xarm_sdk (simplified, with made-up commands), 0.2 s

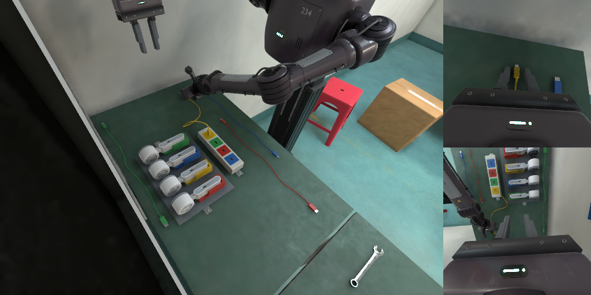R 595 -135 402, 0 22 -97, 100 0 0, 29. L 386 -329 19, 8 -74 -67, -99 -11 0, 30. Base. Camera 826 454 734, -42 -45 -79, -79 61 7
right.set_servo_cartesian([595.2, -135.4, 402.2, 179.9, -13.0, 90.2])
right.set_gripper_position(223)
left.set_servo_cartesian([386.1, -329.2, 18.6, 179.8, -48.2, -83.3])
left.set_gripper_position(231)
base.move(0.0, 0.0, 0.0)

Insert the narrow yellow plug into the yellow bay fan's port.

right.set_servo_cartesian([595.2, -134.9, 402.4, 179.9, -12.9, 90.2])
left.set_servo_cartesian([386.6, -327.8, 15.6, 179.8, -48.2, -83.2])
base.move(0.0, -0.1, 0.0)
